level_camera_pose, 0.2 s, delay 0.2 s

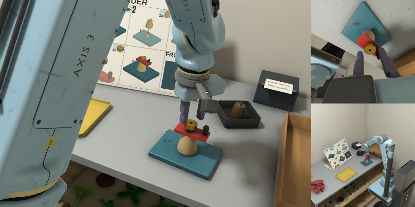R 92 354 534, 0 100 0, 89 0 46, 33. Base. Camera 1287, 4 52 85, 100 -7 0
R523588383500600500589500546033 B500500500

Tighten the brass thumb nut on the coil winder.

R526590381500600500523500597033
